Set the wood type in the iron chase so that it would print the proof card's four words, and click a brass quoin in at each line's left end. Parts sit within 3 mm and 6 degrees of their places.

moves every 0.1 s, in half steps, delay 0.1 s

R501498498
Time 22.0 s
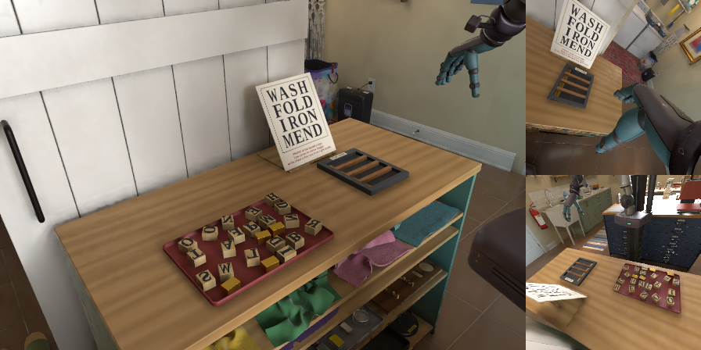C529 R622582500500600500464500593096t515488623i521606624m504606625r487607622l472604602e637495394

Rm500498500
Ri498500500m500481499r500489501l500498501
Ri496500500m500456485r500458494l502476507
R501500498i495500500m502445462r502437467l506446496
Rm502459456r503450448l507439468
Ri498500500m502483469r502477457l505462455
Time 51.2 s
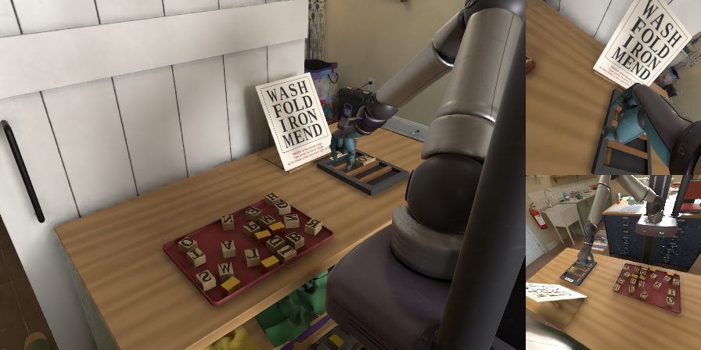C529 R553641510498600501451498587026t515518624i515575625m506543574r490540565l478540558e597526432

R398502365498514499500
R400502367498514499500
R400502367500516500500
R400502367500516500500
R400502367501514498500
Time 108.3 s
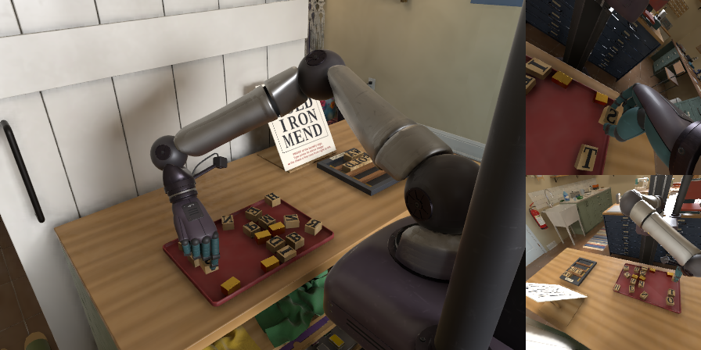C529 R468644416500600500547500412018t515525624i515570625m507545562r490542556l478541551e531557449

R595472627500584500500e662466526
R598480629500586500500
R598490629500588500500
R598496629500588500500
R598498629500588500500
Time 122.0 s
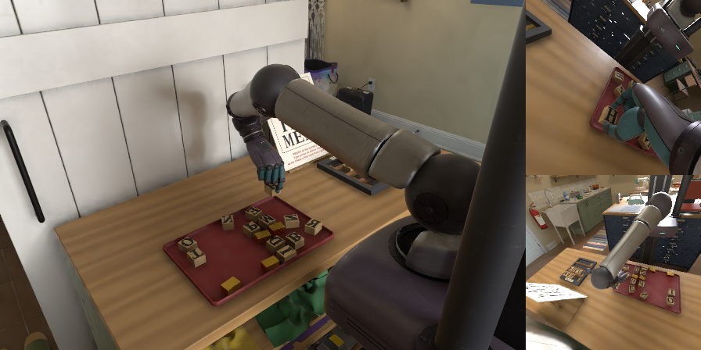C529 R503646490500600500559500420018t515525624i515570625m506545563r490542557l479540552e506560433

R536484529500446500500
R545480539500428500500
R551478545500418500500
R553478549500414500500
R555480550500412500500
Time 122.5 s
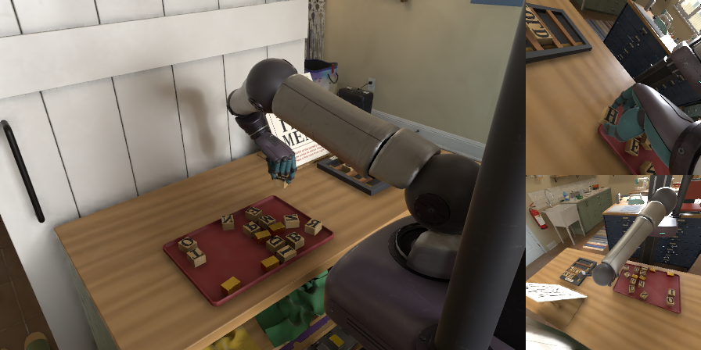C529 R510643497500600500587500451018t515525624i515570625m506545563r490542556l478541551e504557430

R555480550501410498500
R556484548501410498500
R556486548501410498500
R556490548501410498500
R556492548501410498500
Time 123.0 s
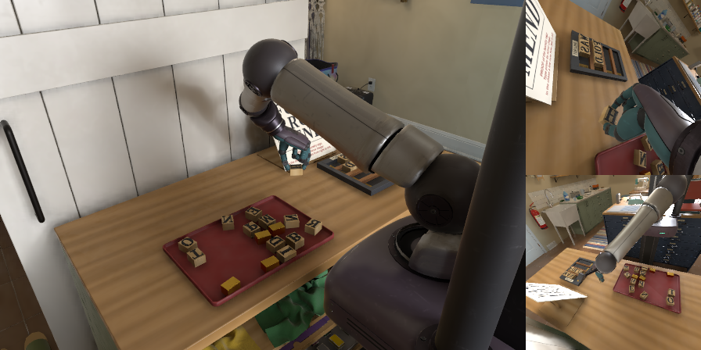C529 R521640508500600500599500512018t515525624i515570625m506545563r490542556l478541551e504548424

R556496548500412500500
R555498550502412501500
R555500550502412501500
R553500549502410501500
R556502548502410501500
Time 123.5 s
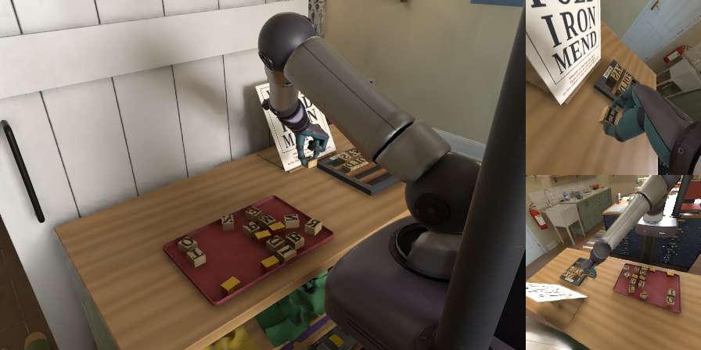C529 R532640518500600499574500568018t515525624i515570625m506545563r490542556l478541551e511537425

R556504548502412501500
R556508548502412501500
R553510549503414503500
R552512547503416503500
R550512546503418503500e727510561
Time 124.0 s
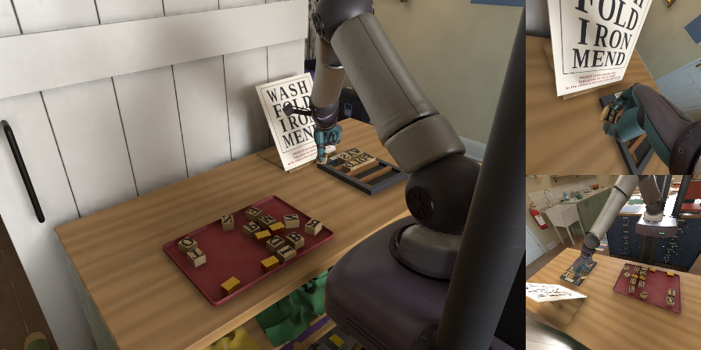C529 R542642527501600498526501596018t515525624i515570625m506545563r490542556l478541551e536529436

R550510549503416503500e744540552
R552512550502414504500e756578541
R552508550503418505500e739606527
R550506546503428505500e699620515
R544502538505442504500e644612507
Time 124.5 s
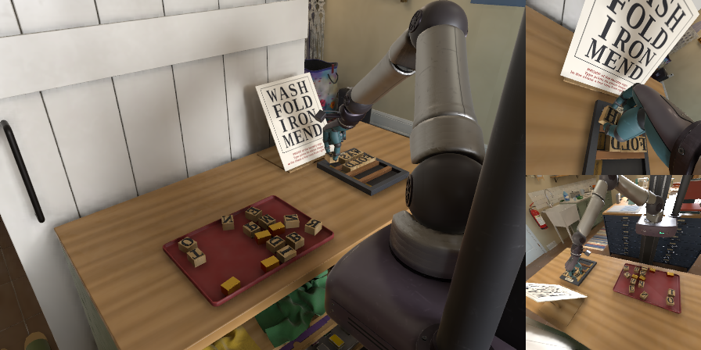C529 R552646537501600498463502593018t515525624i515570625m506545563r490542556l478541551e582537446

R534502528503456503500
R521502515502472504500
R511500506
hold
hold
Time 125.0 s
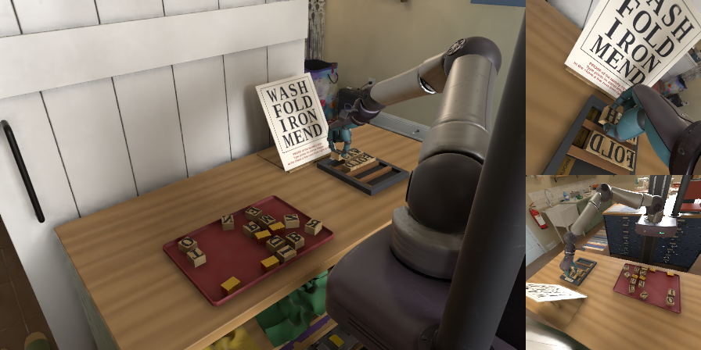C529 R558647542500600500441500580018t515525624i515570625m506545563r490542556l478541551e602554447

hold
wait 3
R497496497
hold
hold
R498498496
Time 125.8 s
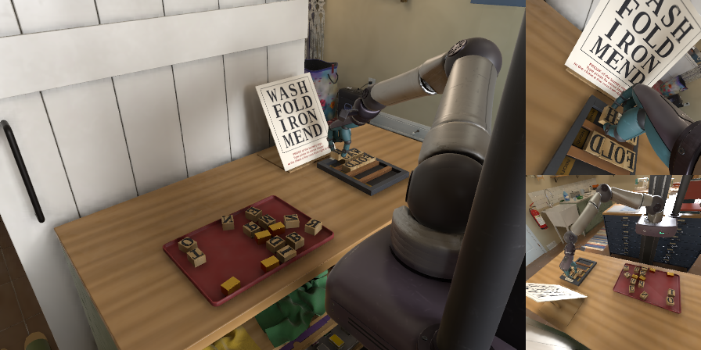C529 R557647542499600500441500580018t515525624i515570625m506545563r490542556l478541551e602555447

hold
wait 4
R500504497494500495500
R498510499488500490500
R496518499486500489500
R496520499488500490500
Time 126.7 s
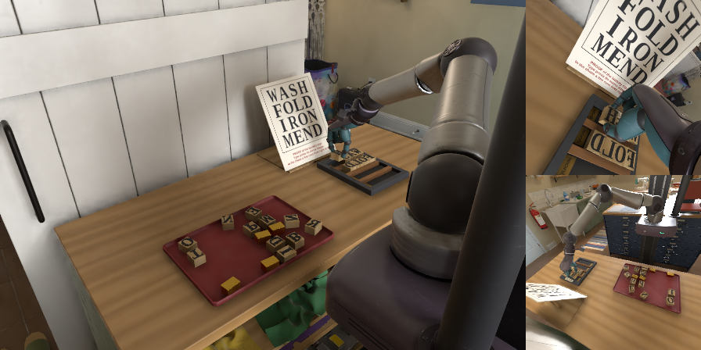C529 R558647542501600497441503580018t515525624i515570625m506545563r490542556l478541551e600555448

R498518499
R498514499
R497508500
R496504502502500501500
R498502499508500506500
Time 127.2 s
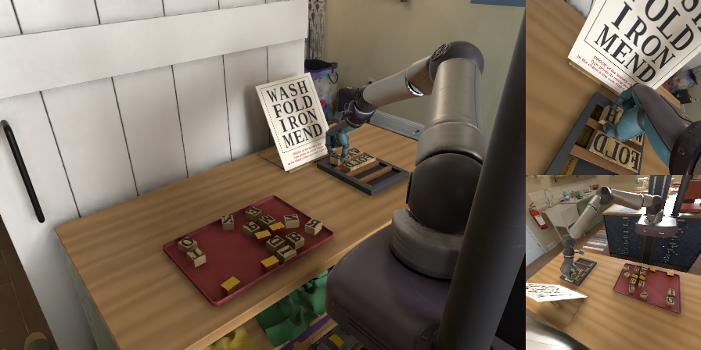C529 R557651542506599491441510580018t515525624i515570625m506545563r490542556l478541551e596557451

R502504494514500511500
R504506493515500510500
R505508494512500507500
R507506498t500515496r500501500l500501500
R510504500503500503500t500511497i502490498
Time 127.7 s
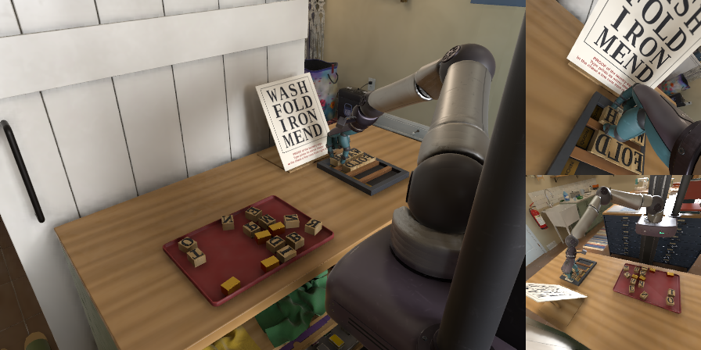C529 R557653542500600499441501581018t515524624i515570625m506545563r490542556l478541551e601558449

R507502501t500504499i501497499r499500500l501500500
R504500501t501499500i500501500r500499500l500499500
Rt500496500i499503500
Rt500496500
hold
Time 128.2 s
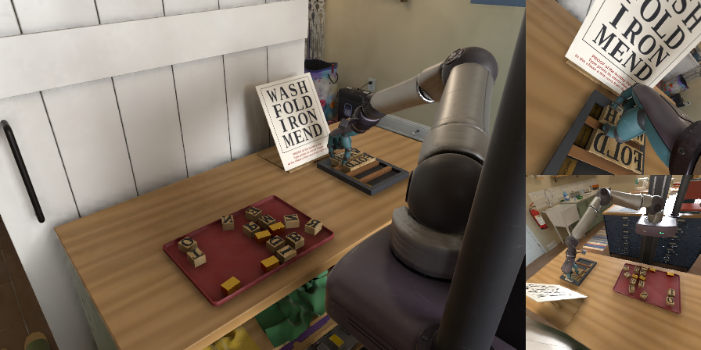C529 R558653543499600500441500580020t515523624i515572625m506545563r490542556l478541551e602559449

Ri500501500
hold
Rt499496501i500501500
hold
Ri500501500
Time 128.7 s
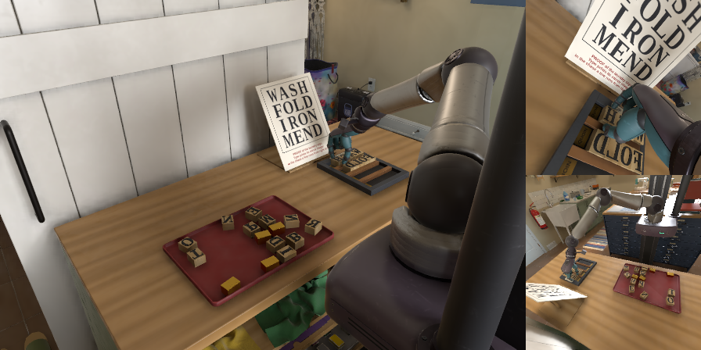C529 R558653543499600500441500581022t516522624i515573625m506545563r490542556l478541551e602559449

Rt499495500i500499500
hold
R500494497t499494500
R500484497
R500470497
R500458497t498494501
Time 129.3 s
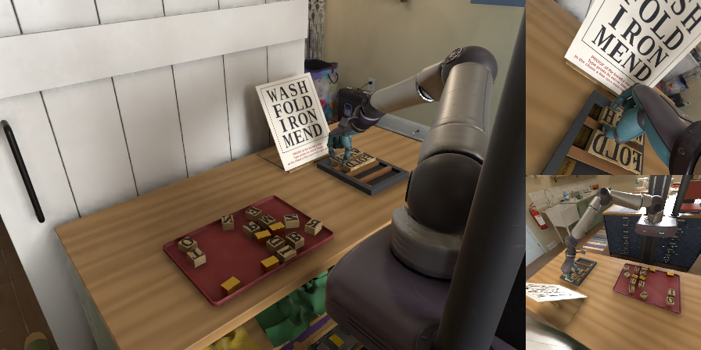C529 R558652543500600500441500580023t515521624i515573625m506545563r490542556l478541551e602559449

R493454484500494500500t499496500m500500501r500500501l501500501
R483458460500484500500t500501500m500499505r500499504l501499504
R468464428500472500500t501504499i500501500m500498507r500499503l501499503
R457466395500460500500m500499507r500499506l501499505
R444468372500450500500t501502500m500500506
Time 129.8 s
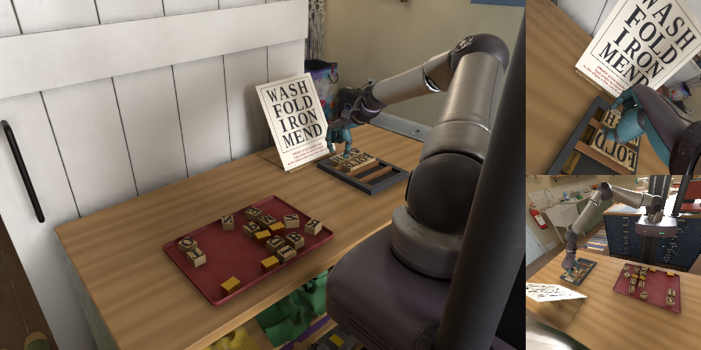C529 R555644536500600500433500574025t515518624i515573625m506543569r490541559l478540554e604553445

R439474360500444500500m500501504r500499504l500499504
R437484353500440500500m500500502r500500502
R435494352499440502500m500500502r500500502l500500502
R435498349499440502500r500500502e538500472
R436502350499440502500
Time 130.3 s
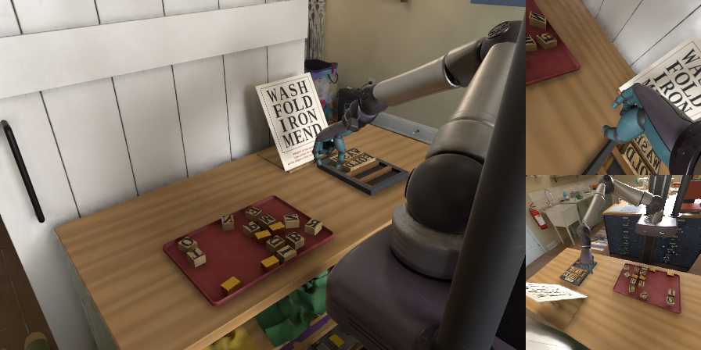C529 R545641511500600500412500547024t515519624i515574625m506543573r490540565l478539559e613546437

R436504350500440500500
R436504350500440500500
R435504352500440500500
R436504350498440499500
R438506351499440502500
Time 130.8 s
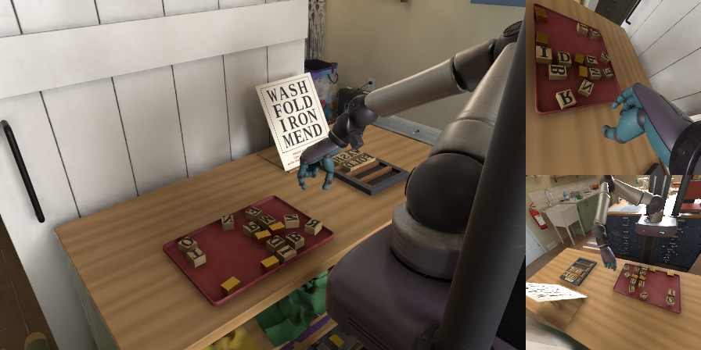C529 R530642478500600501400500502024t515519624i515574625m506543574r490540566l479539559e617545433

R438508351499442502500
R437514353499442502500e476512527
R438522354500442500500e460516537
R442530362500446500500e452520543
R449534376500452500500
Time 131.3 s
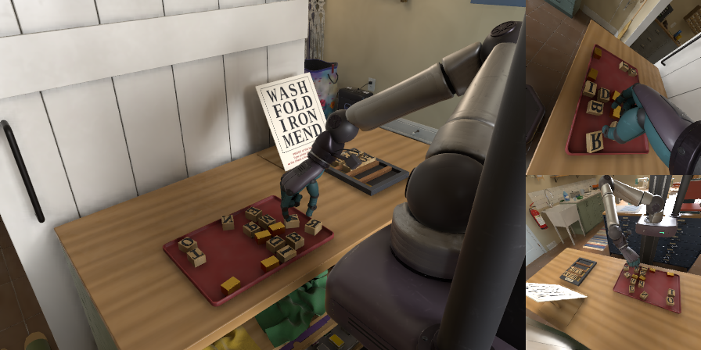C529 R518644451500600501406500466024t515519624i515574625m506543574r490540566l479539559e613546437

R458530399500460500500
R469524424500470500500
R481516451500480500500
R490508474
hold
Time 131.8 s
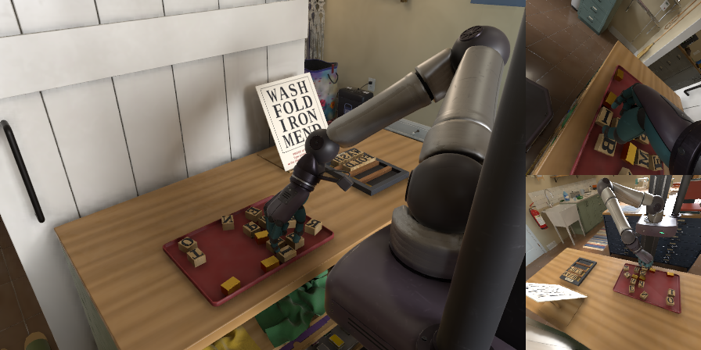C529 R510650432500600501419500441024t515519624i515574625m506543574r490540566l479539559e603549445

hold
hold
hold
hold
hold
hold
hold
R501500498
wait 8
R504502501497498500500
R506506502
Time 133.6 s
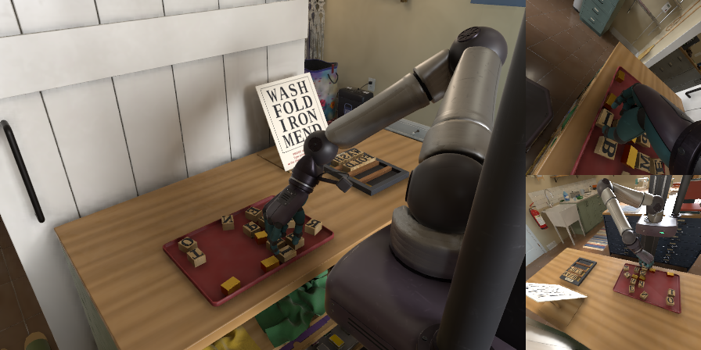C529 R509651431500600501420500440024t515519624i515574625m506543574r490540566l479539559e602549445

R506510502
R503514500500498500500
R501518498
R501518498t500505500i500496500
R500516497
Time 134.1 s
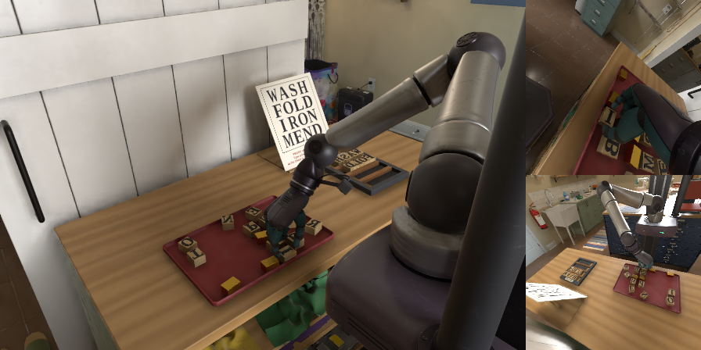C529 R510653431500600499421500439024t515520624i515574625m506543574r490540566l479539559e603552446

R500510497t500505500i500496500
Rt499500500i501500500
Rt500505499i501495499m500500499r500500499
Rt501511498i501490498m500500497r500500497l500500497
Rt501514497i501486497l501500497
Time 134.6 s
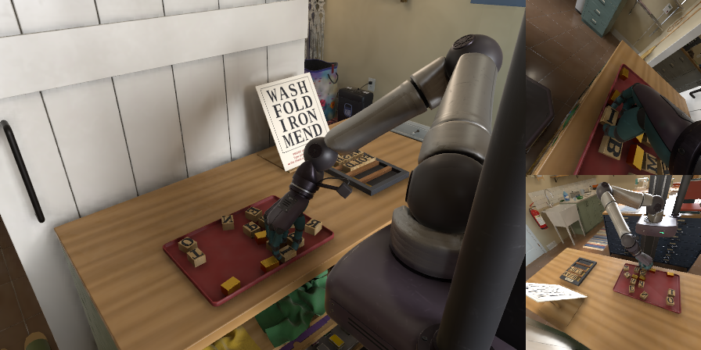C529 R510655431500600500421500439019t515523624i516571625m506543574r490540565l479539559e602553447

R500490497m500500497r500500497
R501476498t501514496i501486497m500500497r500500497l501501498
R501456498m500500497l500500498
R501444498i502486497m500500497r500500497l500500498
R501452498t501514497m500500497r500500497l500500498
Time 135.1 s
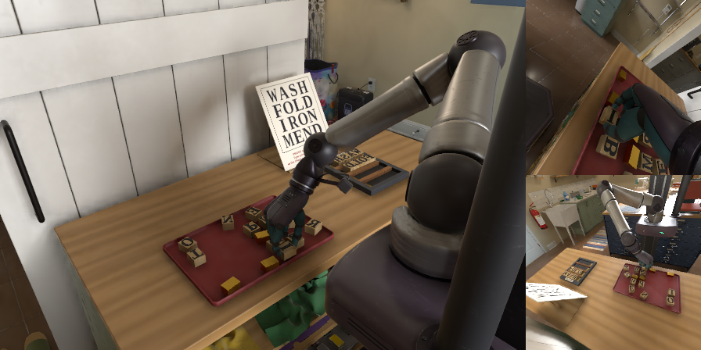C529 R510651431500600500421500439017t515525624i514570625m506543569r490540561l479540555e603551446

hold
Rm500500497r500501498l500501498
hold
hold
R518490520500510500500m500501498r499501499l500501499
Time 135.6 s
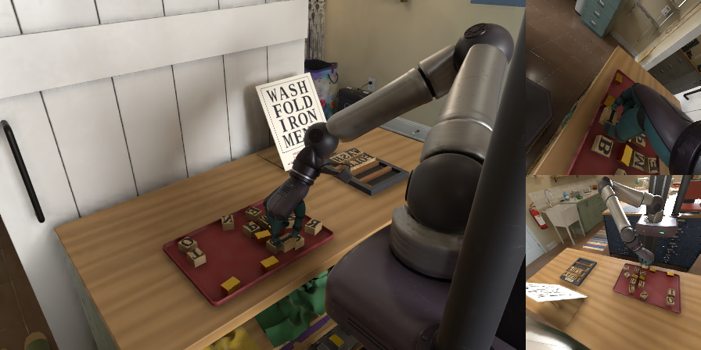C529 R510646431500600500421500439017t515525624i515570625m506543565r491541558l479541552e604548444

R537480546500522500500
R564470580500536500500
R585466605500546500500m500501499r500501499
R598468621500554500500e585490427
R603476627500558500500
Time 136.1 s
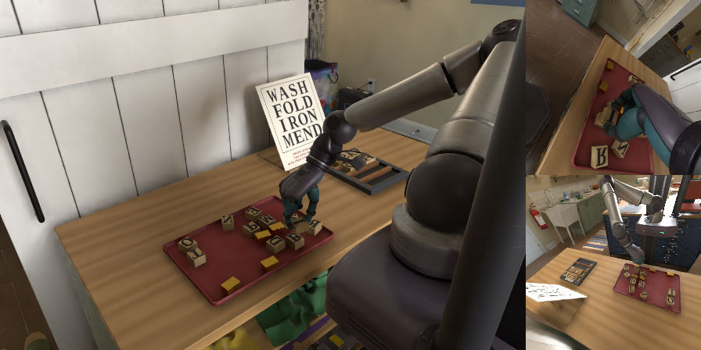C529 R520642445500600499410500456018t515525624i515570625m506545562r490542556l478542551e613545437

R604486629500558500500
R604494632500558500500
R604498632501560498500
R606500633503560500500
R606500633503560500500
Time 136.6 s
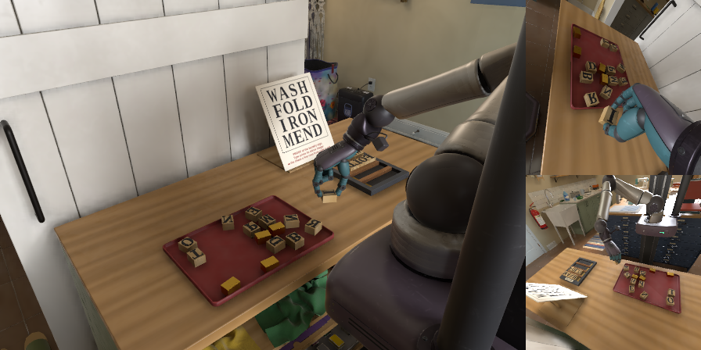C529 R541639472499600499400499496018t515525624i515570625m506545562r490542556l478542551e626545425

R606500633503560500500e517514488
R604500632500560500500e508514499
R604500632501558498500
R604500632501558498500
R604502632503558500500
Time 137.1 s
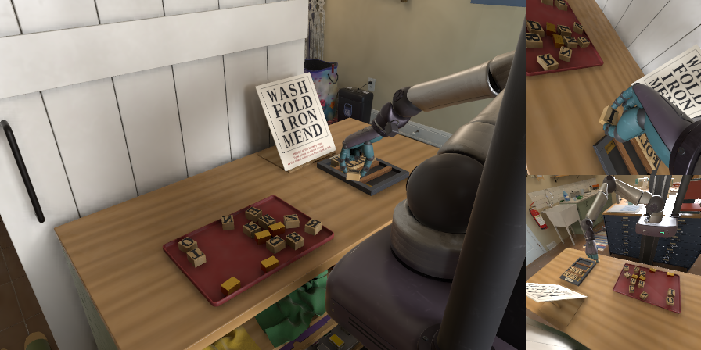C529 R563640499499600500407499538018t515525624i515570625m506545562r490542556l478542551e628548423

R603512630503560500500
R601520626503558500500
R591526616501552498500
R578530600501546498500
R559526576501536498500
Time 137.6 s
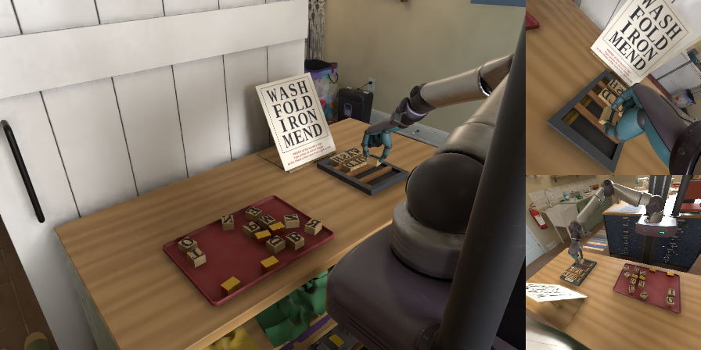C529 R582643523499600500427499568018t515525624i515570625m506545562r490542556l478542551e625552430

R541520554503526500500
R523510532
hold
R503500503501502498500
hold
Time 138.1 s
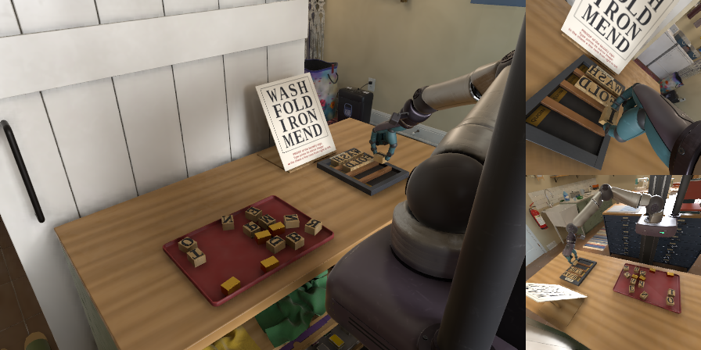C529 R591647535499600501440499580018t515525624i515570625m506545562r490542556l478542551e622557435

R500498497
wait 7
Rt502514497r500501499
hold
hold
R500504497506500505500
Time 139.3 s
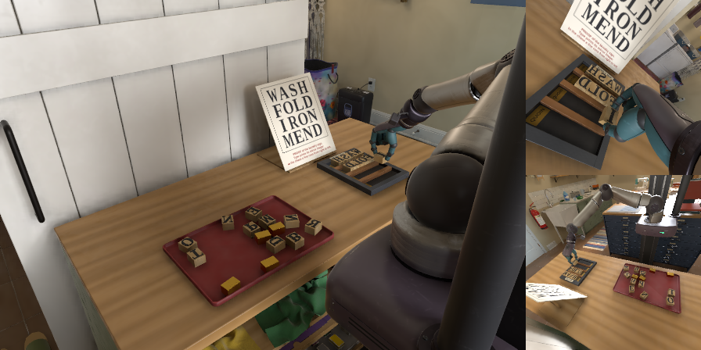C529 R591647535500600501440499580018t516525624i515570625m506545562r490543556l478542551e621557435

R500510497513500513500
R501516496514500514500
R502520494514500511500
R501518496
R499514494
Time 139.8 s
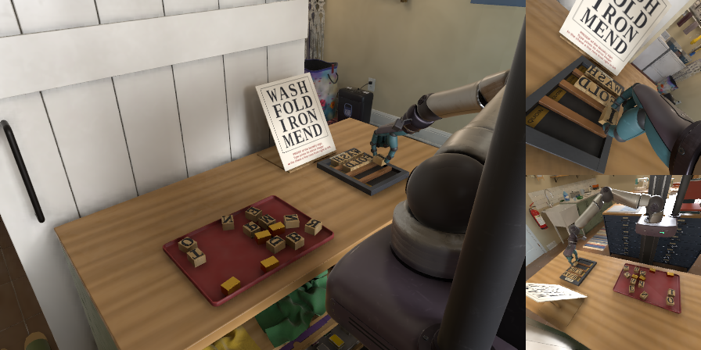C529 R591649535493599508441490580018t516525624i515570625m506545562r490543556l478542551e626562432

R502508494502500501500
R504504493
R501504496491500495500
R497504500485500490500
R496506505484500487500
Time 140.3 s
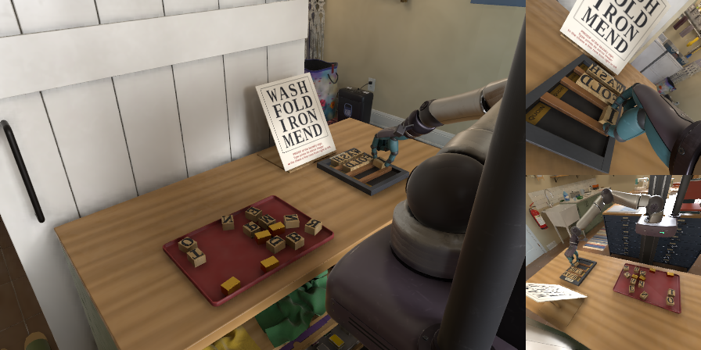C529 R591652534492599509441489580018t516525624i515571625m506545562r490543556l478542551e628564432

R498506506489500491500
R503504505
R505502504t500510498i501489498
Rt500504499i500496499
R502500501t500499500i500501500
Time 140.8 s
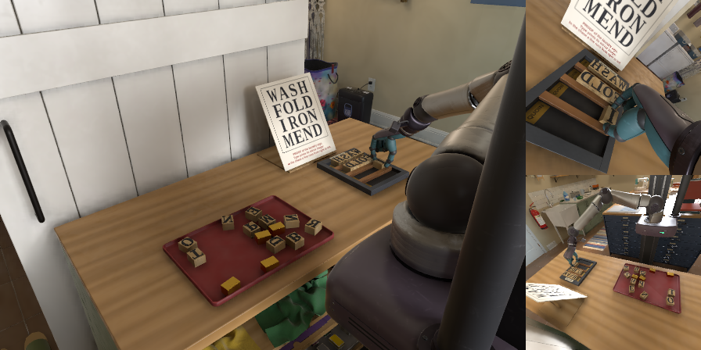C529 R591653535498600501440498580018t516525624i515570625m506545562r490543556l478542551e622562436

Rt500497500i500503500e503508500
Ri500503500
hold
hold
hold
